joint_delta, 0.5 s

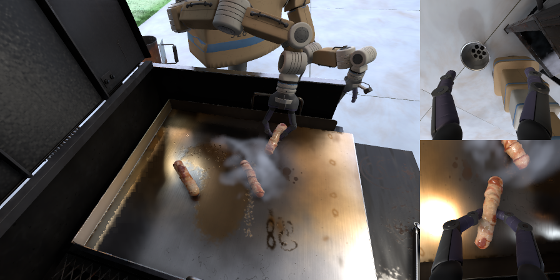R joints 109 -5 -126 61 -76 11 -65, 533 -188 234, 26 -31 -91, -77 -63 -1, 15, tips 0 -17 145, 0 14 145. L joints 31 1 -2 87 4 -116 87, 452 281 111, 0 0 -100, 0 -100 0, 126, tips 0 75 146, 0 -74 147. Torso joints 457. Camera 944 -624 806, -64 29 -71, 47 88 -6

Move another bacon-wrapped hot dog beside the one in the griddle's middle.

R528499508496480524485486t500502500i500497500 L500500500500500500500500
